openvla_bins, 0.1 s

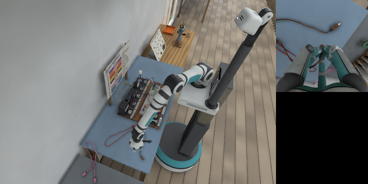R -16 438 1345, -6 65 75, -81 41 -41, 1, tips 0 -8 145, 8 -3 145, 5 7 145, -5 7 145, -8 -3 145. Base. Camera 2196, 4 -65 -76

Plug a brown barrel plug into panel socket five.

130 112 120 134 117 122 34 128 129 128 127 129 127 128 127 127 128 128 127 129 128 127 128 128 128
